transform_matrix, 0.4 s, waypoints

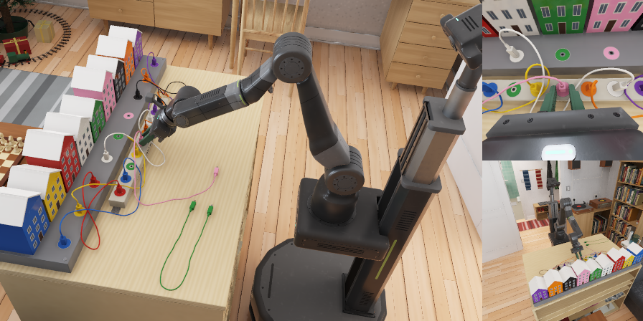R 705 -26 915, 64 5 -77, 8 -100 0, 24. Base. Camera 299 1066 1962, 6 -71 -70, -99 -15 7
matrix: 0.764 0.078 0.641 0.705 0.061 -0.997 0.049 -0.026 0.643 0.001 -0.766 0.915; gripper: 0.024
base: 0.000 0.000 0.000

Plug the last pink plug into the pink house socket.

matrix: 0.764 0.078 0.640 0.694 0.060 -0.997 0.050 -0.026 0.642 0.001 -0.767 0.927
